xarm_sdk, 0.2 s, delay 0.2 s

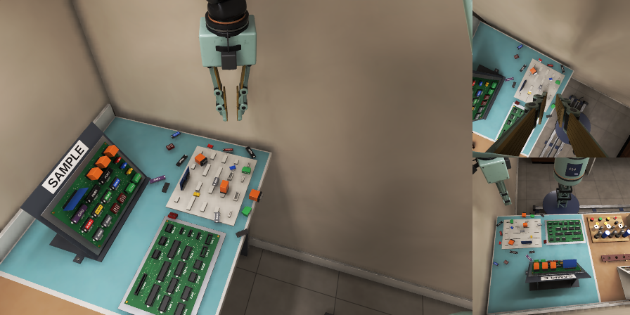R 611 -463 297, -3 0 -100, -94 -34 2, 25. Camera 388 162 907, 20 -60 -77, -95 -31 -1
arm.set_servo_cartesian([610.9, -463.2, 297.4, 178.7, 0.7, -70.0])
arm.set_gripper_position(119)

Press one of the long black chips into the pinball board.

arm.set_servo_cartesian([728.8, -466.1, 304.4, 179.8, -0.1, -89.3])
